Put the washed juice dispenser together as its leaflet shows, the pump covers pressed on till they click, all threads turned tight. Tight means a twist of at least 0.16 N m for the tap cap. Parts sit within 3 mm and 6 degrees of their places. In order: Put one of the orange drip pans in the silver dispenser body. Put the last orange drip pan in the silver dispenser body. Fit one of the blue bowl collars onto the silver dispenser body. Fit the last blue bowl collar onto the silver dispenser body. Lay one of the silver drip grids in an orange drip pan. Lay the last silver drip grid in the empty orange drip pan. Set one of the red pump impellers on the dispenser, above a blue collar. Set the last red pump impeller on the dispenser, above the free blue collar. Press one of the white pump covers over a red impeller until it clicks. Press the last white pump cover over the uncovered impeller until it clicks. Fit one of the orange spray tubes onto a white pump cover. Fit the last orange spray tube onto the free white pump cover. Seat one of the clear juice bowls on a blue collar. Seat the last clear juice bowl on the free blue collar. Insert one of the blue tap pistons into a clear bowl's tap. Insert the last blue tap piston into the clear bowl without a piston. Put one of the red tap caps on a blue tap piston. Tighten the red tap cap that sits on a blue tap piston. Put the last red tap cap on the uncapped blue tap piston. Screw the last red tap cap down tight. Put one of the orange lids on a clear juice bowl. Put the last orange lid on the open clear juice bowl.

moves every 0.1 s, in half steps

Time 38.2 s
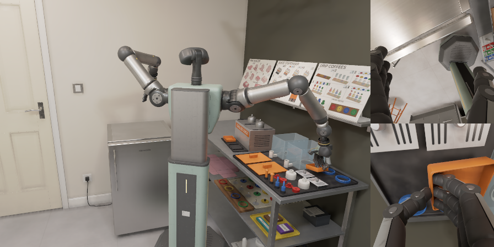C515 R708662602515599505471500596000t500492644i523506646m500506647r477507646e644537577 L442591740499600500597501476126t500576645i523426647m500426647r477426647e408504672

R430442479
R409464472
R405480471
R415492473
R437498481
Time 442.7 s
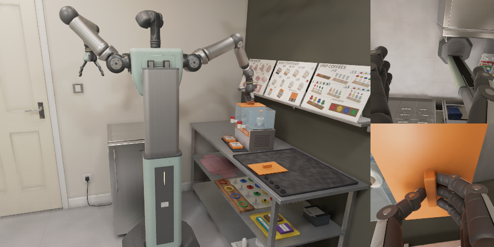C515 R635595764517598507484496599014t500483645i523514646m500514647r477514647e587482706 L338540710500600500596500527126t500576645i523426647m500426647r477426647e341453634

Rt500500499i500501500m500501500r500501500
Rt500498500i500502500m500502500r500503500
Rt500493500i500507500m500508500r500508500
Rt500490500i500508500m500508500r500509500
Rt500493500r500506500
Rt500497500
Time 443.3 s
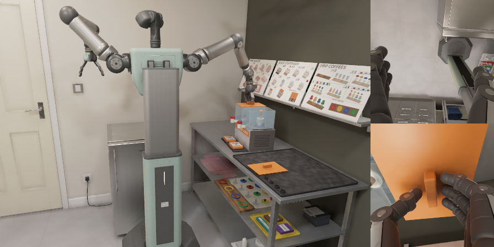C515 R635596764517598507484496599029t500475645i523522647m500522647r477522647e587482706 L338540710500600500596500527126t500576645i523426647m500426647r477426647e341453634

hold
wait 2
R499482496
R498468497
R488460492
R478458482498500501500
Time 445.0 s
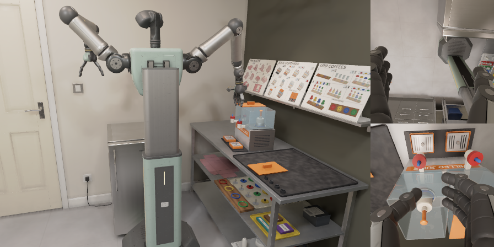C515 R606594725511599505480498598030t500475645i523523647m500523647r477523647e580462679 L338540710500600500596500527126t500576645i523426647m500426647r477426647e341453634

R480556414498498504500
R484560413498498504500
R492558412498498504500
R496560411498496504500
R503558413
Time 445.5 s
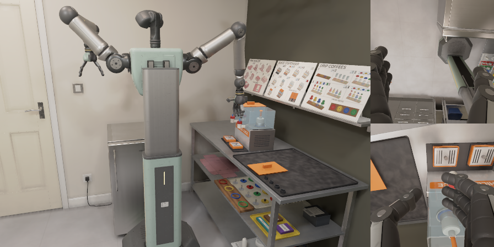C515 R602609704508600503478499598030t500475645i523523647m500523647r477523647e585468675 L338540710500600500596500527126t500576645i523426647m500426647r477426647e341453635

R510560413500498503500
R516558414500498503500
R520560413498496504500
R524558415
R528556416500498503500
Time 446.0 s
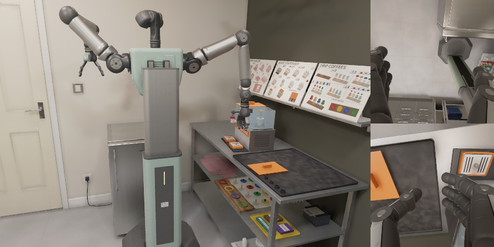C515 R607627679504600502475499597030t500475645i523523647m500523647r477523647e592480674 L338540710500600500596500527126t500576645i523426647m500426647r477426647e341453634

R535556416500498503500
R539554421497498502500
R531538442498498501500
R520524461
R515518470500498500500e508532514
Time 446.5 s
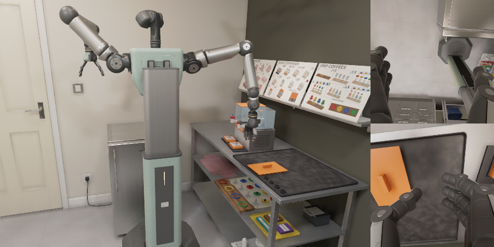C515 R616640661502600501473499596030t500475645i523523647m500523647r477523647e597494675 L338540710500600500596500527126t500576645i523426647m500426647r477426647e341453634

R513518472e508538539
R519516472e508562578
R521522465498500501500e503592594
R527534450e500628574
R532540441498500501500
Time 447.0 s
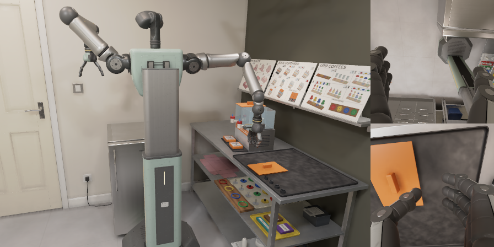C515 R620645653501600500472500596030t500475645i523523647m500523647r477523647e598516693 L338540710500600500596500527126t500576645i523426647m500426647r477426647e341454634

R538546429
R540552422
R537550425e482612432
R535546431e487570413
R529532444502500499500e489540419
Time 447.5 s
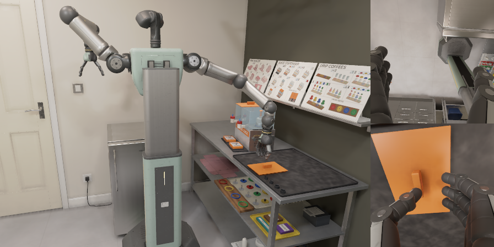C515 R632660633499600500472500596030t500475645i523523647m500523647r477523647e594548682 L338540710500600500596500527126t500576645i523426647m500426647r477426647e341453634

R521520463e492522442
R512510483e496506470
Re498502491
hold
hold
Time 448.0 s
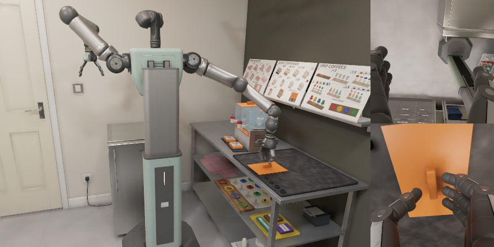C515 R635663628500600501472499596030t500475645i523523647m500523647r477523647e593551674 L338540710500600500596500527126t500576645i523426647m500426647r477426647e341453634

hold
hold
hold
R503500500
hold
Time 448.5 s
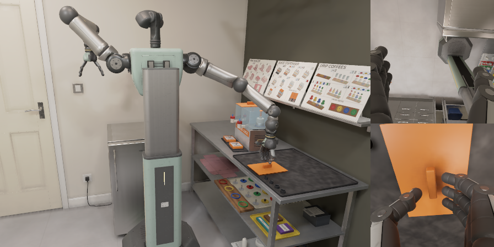C515 R635663629500600501472500596030t500475645i523523647m500523647r477523647e593551674 L338540710500600500596500527126t500576645i523426647m500426647r477426647e341453634

hold
hold
R498508501500498500500
R501520502
R500528500500498500500e494510482
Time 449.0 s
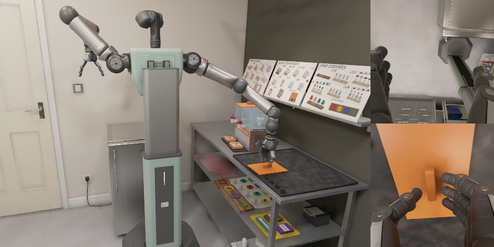C515 R635666629500600500470500596030t500475645i523523647m500523647r477523647e592553672 L338540710500600500596500527126t500576645i523426647m500426647r477426647e341453634

R499530498
R500526497
R499520498
R500508500
hold
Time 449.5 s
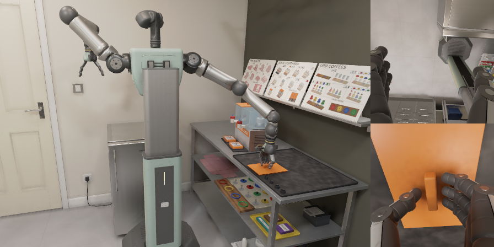C515 R635671629500600500470500595030t500475645i523523647m500523647r477523647e591556668 L338540710500600500596500527126t500576645i523426647m500426647r477426647e341453634

hold
Rt500503500i500497500m500496500r500496500
Rt500504500i500495500m500494500r500494500
Rt500504500
Rt500504501i500495500m500494500r500494500
Rt500504501i500495500m500494500r500494500
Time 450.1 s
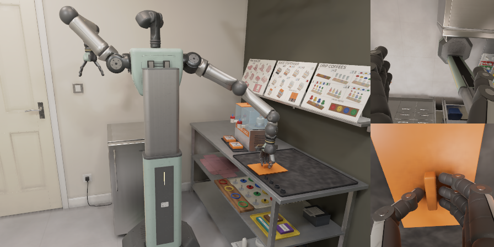C515 R636671629500600500470500595022t500478645i523519647m500518647r477518647e591556668 L338540710500600500596500527126t500576645i523426647m500426647r477426647e341453634

Rt500504500i500495500m500494500r500494500
Rt500505500i500495500m500494500r500494500
Rt500506500i500495500m500494500r500494500
Rt500501500i500495500m500499499r500499499
R499500498t500502499i500499500m500497499r500497499
Rt500513495i500495498m500492497r500492497
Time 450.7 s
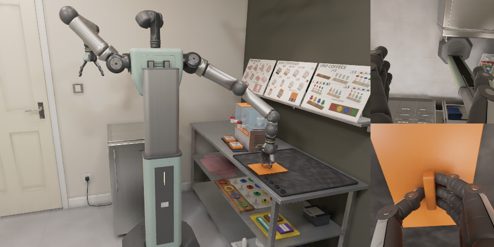C515 R636671629500600500470500595013t500481646i523512647m500512648r477512648e591556668 L338540710500600500596500527126t500576645i523426647m500426647r477426647e341453634

Rt500523489i500490495m500487495r500487495
Rt500531483i500485493m500483492r500483492
hold
hold
Rt500529485m500483493
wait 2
R500484500
R501466504
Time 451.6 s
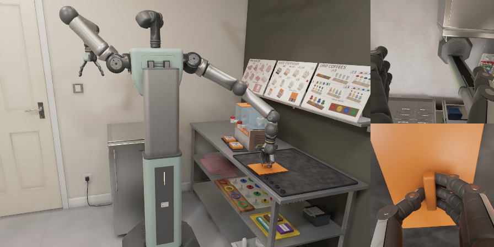C515 R636670629500600500470500595010t500483645i523511646m500511647r477510647e591555669 L338540710500600500596500527126t500576645i523426647m500426647r477426647e341453634

R504442518
R503426533
R502416547
R502410554
R503410559
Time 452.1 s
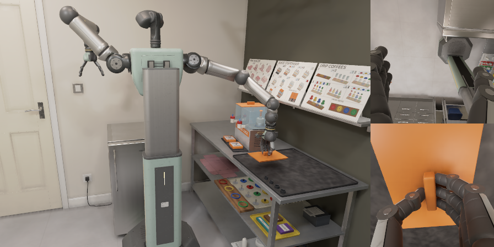C515 R637651638501600500470500595010t500483645i523511646m500511647r477510647e597538685 L338540710500600500596501527126t500576645i523426647m500426647r477426647e341453634

R502412560500502500500
R500414561
R501412563501504502500
R502414560500504503500
R503414562498504501500
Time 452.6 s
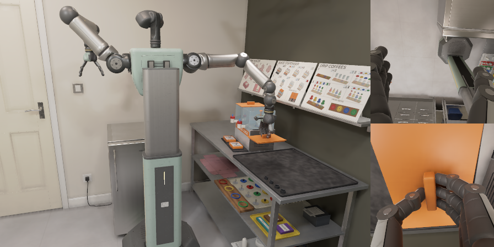C515 R638627655500600500473500596010t500483645i523511646m500511647r477510647e597510699 L338540710500600500596501527126t500576645i523426647m500426647r477426647e341453635

R501414563500504500500
R501416563
R503416562501504502500e467430536
R504414563e464430531
R503420564501504502500e462430523
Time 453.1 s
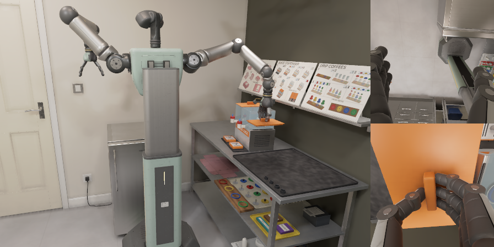C515 R638607671500600500476500597010t500483645i523511646m500511647r477510647e588487708 L338540710500600500596501527126t500576645i523426647m500426647r477426647e341453635

R503422572
R503430574500504500500
R503438582500504500500
R504452589500504500500
R506464595500504500500e472478522
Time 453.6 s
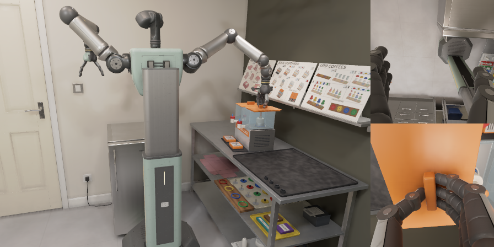C515 R640587696500600500480500598010t500483645i523511646m500511647r477510647e577473714 L338540710500600500596500527126t500576645i523426647m500426647r477426647e341453634

R507478596e480490523
R507490599501502502500e486498521
R507502592
R505510580502502499500
R504510556
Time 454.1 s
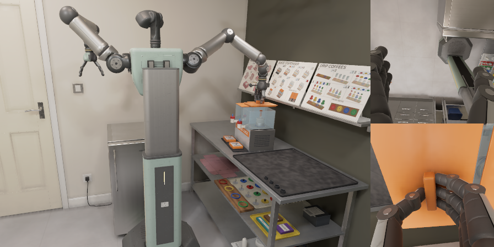C515 R642586722500600500482500598010t500483645i523511646m500511647r477510647e574473719 L338540711500600500596500527126t500576645i523426647m500426647r477426647e341453634

R502506534
R500502516
hold
hold
hold
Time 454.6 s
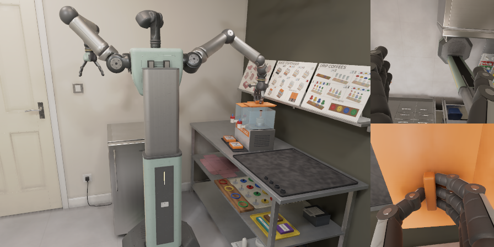C515 R642588727500600500482500598010t500483645i523511646m500511647r477510647e574474720 L338540710500600500596500527126t500576645i523426647m500426647r477426647e341453634

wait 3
R496496495
hold
R498496497
hold
hold
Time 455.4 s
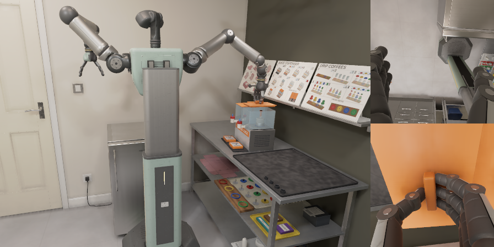C515 R642587727501600501482499598010t500483645i523511646m500511647r477510647e574474720 L338540710500600500596500527126t500576645i523426647m500426647r477426647e341453634

R500508497501500502500
R502520499505502503500
R500524497
R501520494503500500500
hold
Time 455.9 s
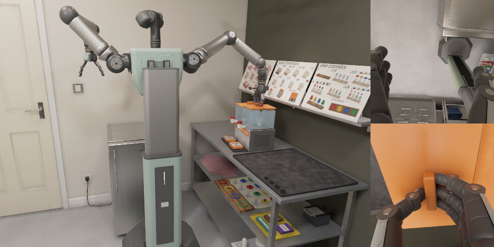C515 R642593727499600503483497599010t500483645i523511646m500511647r477510647e577477718 L338540710500600500596500527126t500576645i523426647m500426647r477426647e341453634

hold
R497496500
hold
hold
R499502496
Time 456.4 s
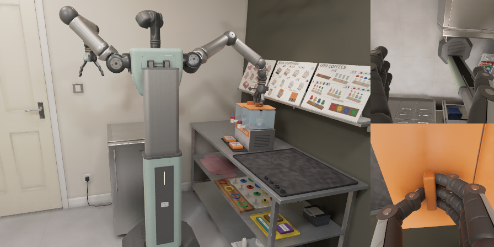C515 R642593727499600503483497598010t500483645i523511646m500511647r477510647e578477718 L338540710500600500596500527126t500576645i523426647m500426647r477426647e341453634

R499506496499500498500
R498508497t500528485i500485493m500483492r500484493e497510512
R497508500
R498508497
R498506497
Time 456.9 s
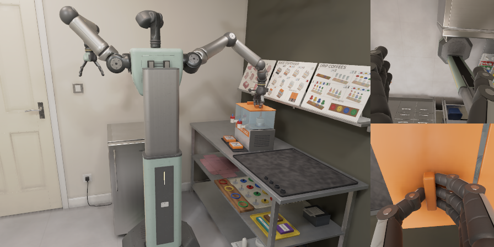C515 R642596727500600503483497598009t500483645i523511646m500511647r477511647e578479720 L338540710500600500596500527126t500576645i523426647m500426647r477426647e341453634

R498508497
R499506498
R498496497
hold
hold
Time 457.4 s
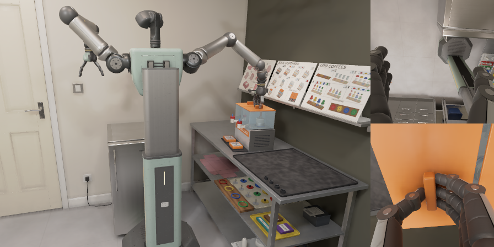C515 R642596727500600503483497598009t500483645i523511646m500511647r477511647e578479720 L338540710500600500596500527126t500576645i523426647m500426647r477426647e341453634

R500498497
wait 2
R499498498t500519492i500490496m500488495r500489496
Rt500505498i500498499m500497499r500497499
Rt500499500i500501500m500501500r500501500
hold
Rt500500499i500501500m500501500r500501500
Rt500500499i500501500m500501500r500501500
Rt500497500i500504500m500504500r500504500
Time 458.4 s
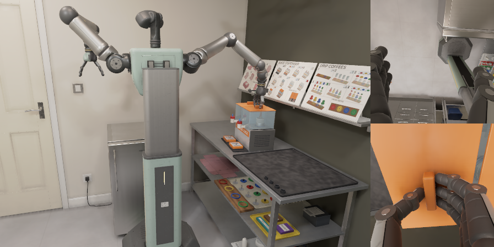C515 R642596727500600503483497598014t500480645i523513647m500513647r477512647e578479720 L338540710500600500596500527126t500576645i523426647m500426647r477426647e341453634

Rt500493500i500508500m500509500r500510500
Rt500490500i500509500m500510499r500510499
Rt500494500
Rt500498500i500504500
Rt500502500
